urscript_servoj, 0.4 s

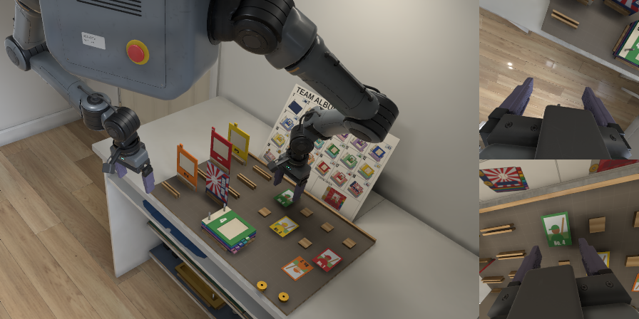R joints 28 49 -71 84 -45 -28 129, 367 -293 70, 7 9 -99, -43 -90 -11, 72. L joints 24 38 -114 124 12 -82 85, 94 84 165, 17 -3 -98, -22 -98 -1, 94. Torso joints 718. Base. Camera -803 -502 1053, 76 24 -60, 36 -93 8
servoj([0.4887, 0.8540, -1.2374, 1.4723, -0.7900, -0.4900, 2.2591]) # right
rq_move(59) # right
servoj([0.4195, 0.6599, -1.9895, 2.1658, 0.2032, -1.4335, 1.4786]) # left
rq_move(0) # left
set_torso([0.718])
set_base([0.000, 0.000, 0.0000])

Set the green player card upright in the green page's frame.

servoj([0.5688, 0.7474, -1.2367, 1.3366, -0.9538, -0.5405, 2.2985]) # right
servoj([0.4161, 0.6611, -1.9862, 2.1655, 0.2023, -1.4320, 1.4766]) # left
set_base([0.000, 0.000, -0.0001])
